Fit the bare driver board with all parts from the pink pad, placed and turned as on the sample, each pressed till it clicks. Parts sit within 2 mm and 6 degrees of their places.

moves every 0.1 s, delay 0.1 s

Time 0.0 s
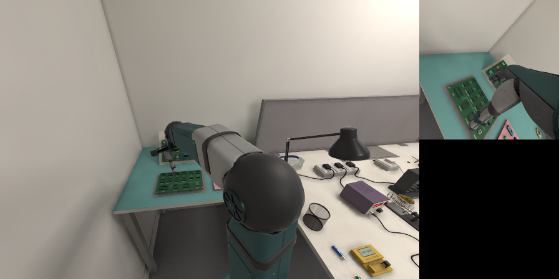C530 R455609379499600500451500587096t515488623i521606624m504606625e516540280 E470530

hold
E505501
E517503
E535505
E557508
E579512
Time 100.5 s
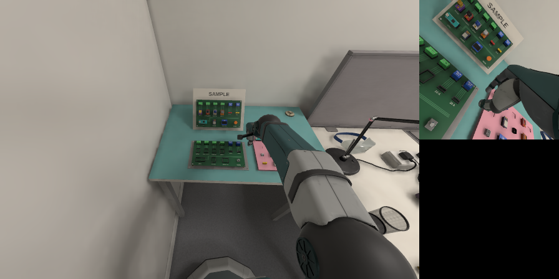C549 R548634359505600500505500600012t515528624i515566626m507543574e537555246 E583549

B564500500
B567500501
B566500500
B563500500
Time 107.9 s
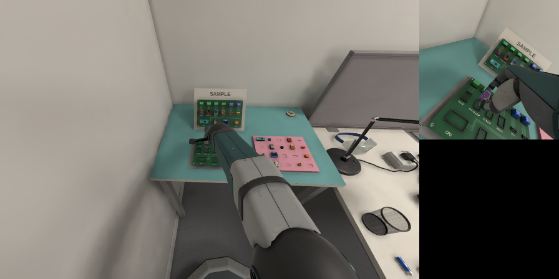C549 R497634355484599504502496600011t515527624i516563625m507543565e525553243 E583549

B481500501
hold
hold
hold
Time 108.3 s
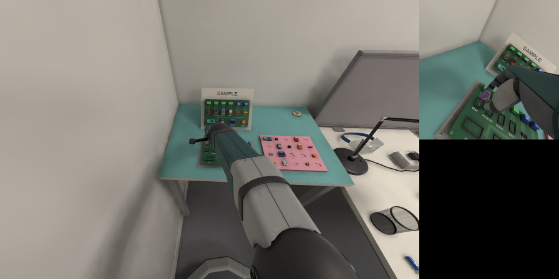C549 R497634355484599504502496600011t515527624i516563625m507543565e523553243 E583549

hold
hold
hold
R501506501495500499500
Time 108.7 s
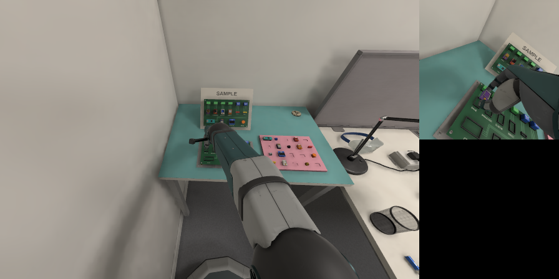C549 R496634355484599504502496600011t515527624i516563625m507543565e523553243 E583549

R502512502490500498500
R502514502492500498500
R501511501
R500506500
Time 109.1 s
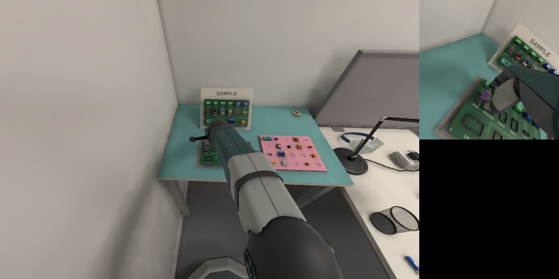C549 R497639356486599495502506600011t515527624i516563625m507543565e522556246 E583549

R500503500
hold
hold
hold
R499504500498500500500
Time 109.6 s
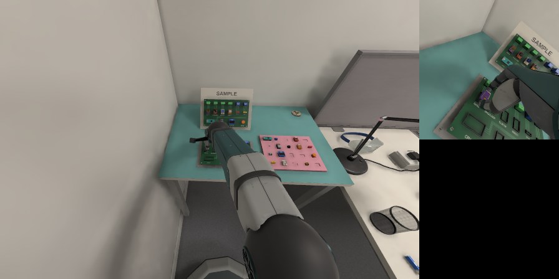C549 R497640356486599495502505600011t515527624i516563625m507543565e522557247 E583549

R499507501496500499500
R499507501
R500504500
R500502499
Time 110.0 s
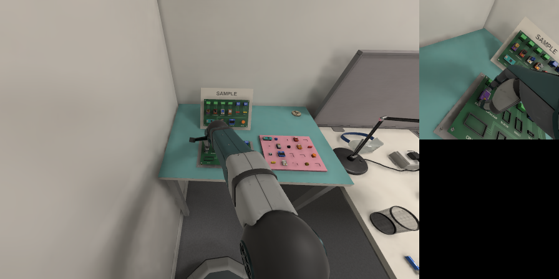C549 R497642356486599491502509600011t515527624i516563625m507543565e522559249 E583549

hold
hold
hold
Rt500503499i500497499
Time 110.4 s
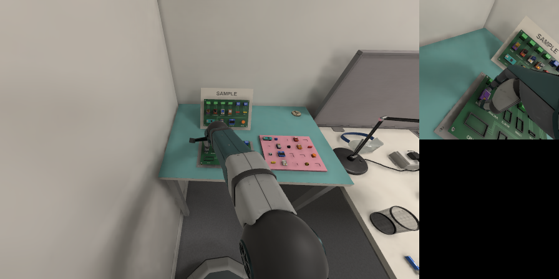C549 R497643356486599491502509600012t516527624i516563625m507543565e522559249 E583549

Rt500499500i500499500
Rt500498500i500502500
Rt500496500i500504500
Rt500495500i500508500m500500502
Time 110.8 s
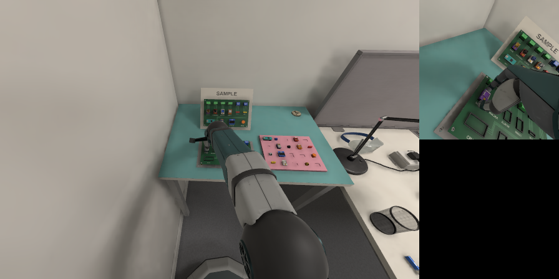C549 R497643356486599491502509600014t516525624i516564625m507543565e522559249 E583549

Rt500497500m500498504
Rt500499500m500500506
R500500500m499500506
R500496500m499501505
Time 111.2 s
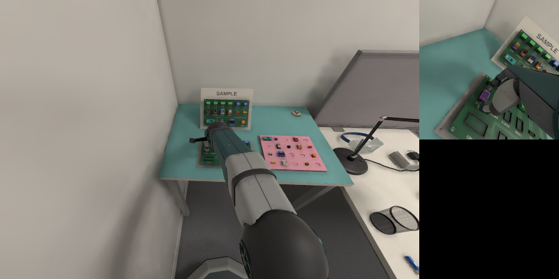C549 R497643356486599491502509600021t516522624i516571625m507542569e522559249 E583549

R500488500
R500485493503501501500
R499490482508503504500
R499496479508503504500
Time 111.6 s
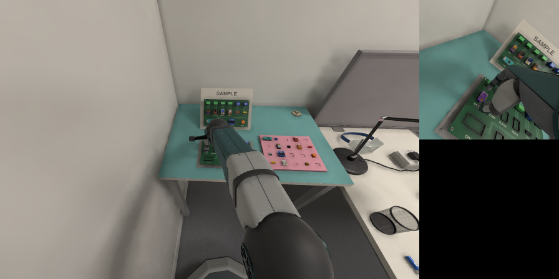C549 R497639355486599493503507600021t516522624i516572625m506543574e522557247 E583549

R500499488504502503500
hold
R500500500500500500500
hold
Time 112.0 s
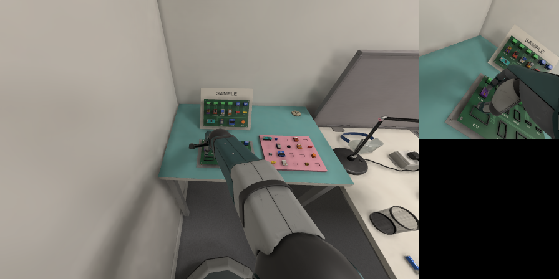C549 R496638350482598501506500600021t516522624i516572625m506543574e523551241 E583549

hold
hold
R500503500
R501507499
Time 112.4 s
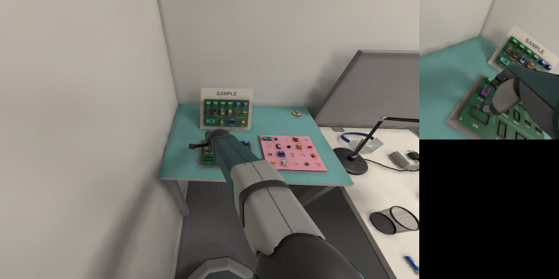C549 R496638350482598501506500600021t516522624i516572625m506543574e523551241 E583549

R501512498
R500515497
R500517497i499499500
R499518497
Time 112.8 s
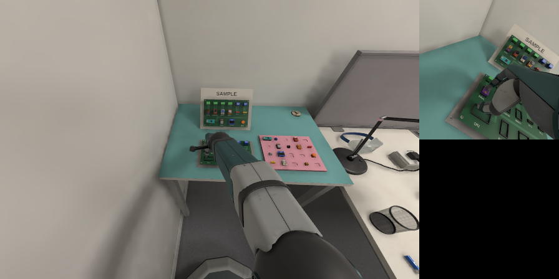C549 R497641351481598503506498600022t516522624i516573625m506543574e523552242 E583549

R499518497
R499516497i499499501
R499506498
R499495499
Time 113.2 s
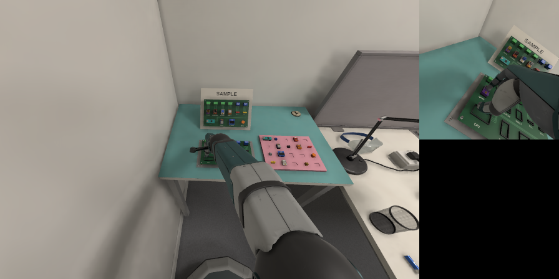C549 R497641351481598505505496600021t516522624i516572625m506543574e523552242 E583549

R499485500i499498501
R500478500
R500484500i500499500
Ri500500499
